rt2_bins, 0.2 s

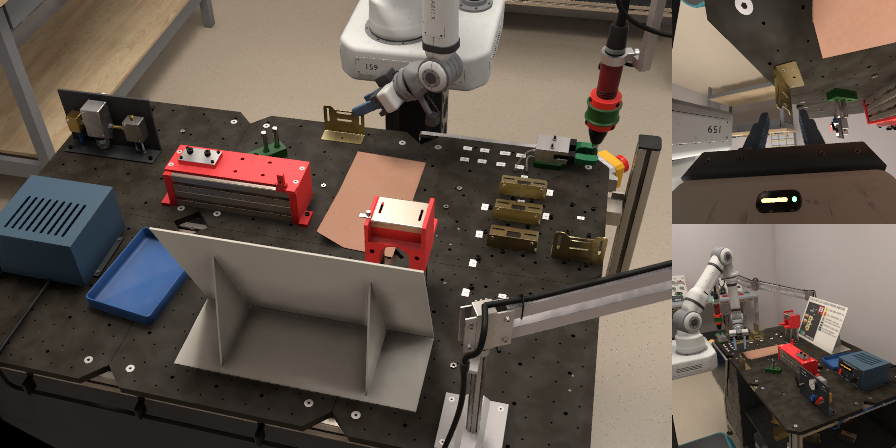R 320 -20 93, -21 -76 -61, 96 -27 -1, 42. Camera 1741 379 1125, -69 -24 -68, -27 96 -6

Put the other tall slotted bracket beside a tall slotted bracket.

0 125 115 117 128 128 128 157
